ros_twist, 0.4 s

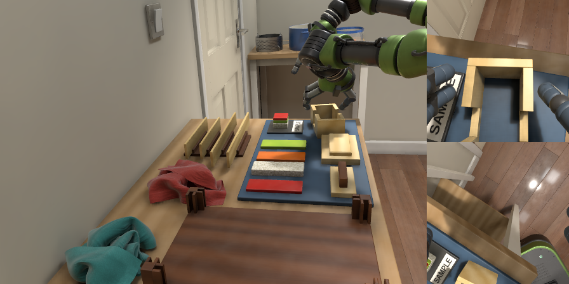R 632 -217 137, 24 2 -97, -47 -87 -13, 126, tips 0 -75 146, 12 74 147, -12 74 147. L 530 -72 73, 45 -48 -76, -83 -53 -16, 81, tips 0 49 145, 12 -49 146, -12 -49 146. Base. Camera 81 967 427, 60 -71 -37, -78 -62 -9

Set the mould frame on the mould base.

right_twist: {linear: {x: 0.000, y: 0.000, z: 0.000}, angular: {x: 0.00, y: 0.00, z: 0.00}}
right_gripper: {position: 0.126}
right_thumb: {thumb_x: 0.000, thumb_y: 0.000, thumb_z: 0.000}
right_index: {index_x: 0.000, index_y: 0.000, index_z: 0.000}
right_middle: {middle_x: 0.000, middle_y: 0.000, middle_z: 0.000}
left_twist: {linear: {x: -0.001, y: 0.001, z: -0.044}, angular: {x: 0.00, y: 0.01, z: 0.02}}
left_gripper: {position: 0.083}
left_thumb: {thumb_x: 0.000, thumb_y: 0.000, thumb_z: 0.000}
left_index: {index_x: 0.000, index_y: 0.003, index_z: 0.000}
left_middle: {middle_x: 0.000, middle_y: 0.003, middle_z: 0.000}
cmd_vel: {linear: {x: 0.000, y: 0.000}, angular: {z: 0.000}}
